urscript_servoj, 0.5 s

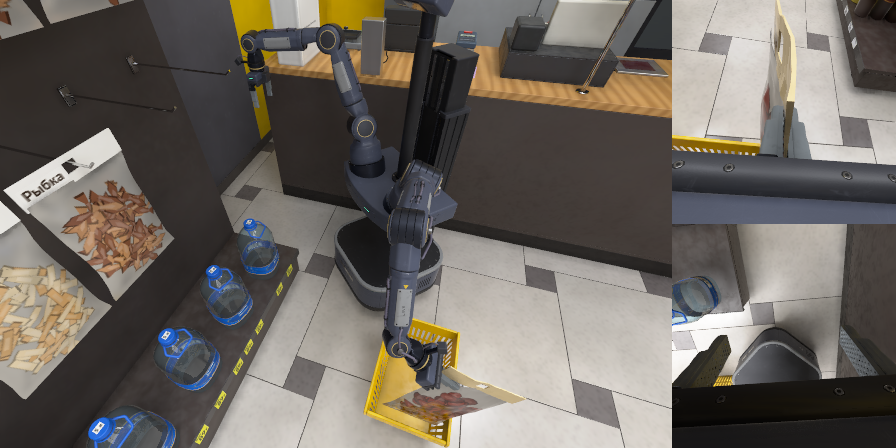R joints 14 12 -25 70 -11 86 7, 378 -520 899, 0 0 -100, -71 -71 0, 110. L joints 38 60 -23 74 -69 53 -35, 266 713 542, -53 62 -57, 72 69 9, 2. Torso joints 287. Camera 665 821 1492, -29 -63 -72, -90 44 -2
servoj([0.2362, 0.2140, -0.4305, 1.2252, -0.1875, 1.5081, 0.1278]) # right
rq_move(0) # right
servoj([0.6702, 1.0522, -0.4024, 1.2891, -1.2125, 0.9175, -0.6121]) # left
rq_move(251) # left
set_torso([0.287])

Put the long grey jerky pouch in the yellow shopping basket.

servoj([0.2352, 0.2138, -0.4300, 1.2141, -0.1876, 1.5196, 0.1270]) # right
servoj([0.6663, 1.0410, -0.4011, 1.2978, -1.2140, 0.9208, -0.6135]) # left
rq_move(253) # left
set_torso([0.276])
